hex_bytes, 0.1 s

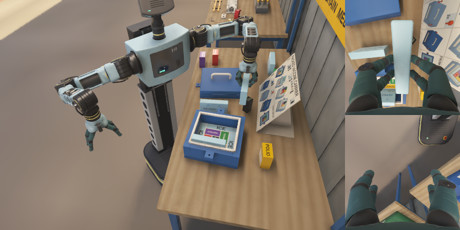R -370 728 627, 0 100 0, 84 0 55, 112, tips 19 -66 131, 19 66 131, -19 66 131, -19 -66 131. L 319 756 979, 0 100 1, 95 0 -31, 28, tips 19 21 131, 19 -23 131, -19 -22 131, -19 22 131. Base. Camera 991, -7 70 71, 100 10 0

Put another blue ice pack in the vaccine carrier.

8008008008008008000008008008008008008008008008008008008006CC7E5801800800800E1A800800800800800800800800800800800800800800800
